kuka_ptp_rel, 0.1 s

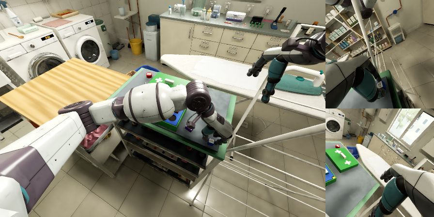R joints 73 61 -30 131 -121 97 -130, 606 -282 277, 0 0 -100, 100 0 0, 119, tips 21 -14 152, 30 130 154, 6 130 155. L joints 78 23 -72 115 72 -70 -16, 480 -169 48, -1 1 -100, 16 99 0, 10, tips 21 -36 153, 23 -78 155, 9 -54 93. Torso joints 478. Camera 194 11 575, 64 9 -77, 14 -99 0

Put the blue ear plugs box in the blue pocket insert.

R: PTP_REL {A1 0.04, A2 -0.04, A3 -0.03, A4 0.00, A5 -0.02, A6 0.05, A7 0.02}
L: PTP_REL {A1 1.10, A2 0.49, A3 1.07, A4 0.70, A5 1.36, A6 -0.97, A7 0.26}
L: GRIP(0.0)
L: SET_thumb({thumb_x 0.3, thumb_y -2.9, thumb_z -1.0})
L: SET_index({index_x 0.5, index_y 3.2, index_z -1.0})
L: SET_middle({middle_x 0.0, middle_y 0.5, middle_z -1.5})
